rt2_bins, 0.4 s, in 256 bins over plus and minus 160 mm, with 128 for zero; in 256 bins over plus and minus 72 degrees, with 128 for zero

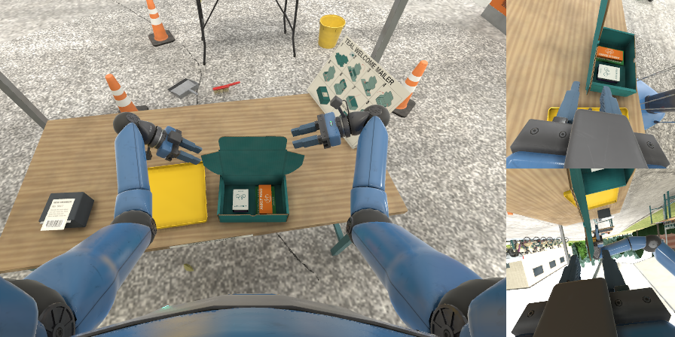R 589 -134 1090, -1 93 -37, -100 0 2, 38. L 586 190 1003, 0 -76 -66, -100 -1 2, 36. Base. Head 0 57. Camera 99 0 1681, 54 0 -84, 0 -100 0

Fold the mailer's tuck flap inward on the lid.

0 129 150 119 128 129 129 255 128 106 109 128 129 128 254 128 128 128 128 128
